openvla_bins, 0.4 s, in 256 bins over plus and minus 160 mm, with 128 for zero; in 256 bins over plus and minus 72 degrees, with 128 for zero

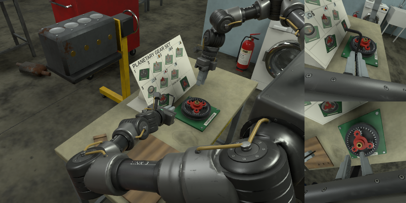R 228 -90 1107, -19 87 45, 68 -22 70, 23. L 82 31 1022, 49 -21 85, 85 35 -40, 5. Base. Camera 821, 1 -77 -64

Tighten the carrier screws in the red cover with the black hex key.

112 107 113 123 109 122 54 175 96 167 128 128 128 0 128 128 128
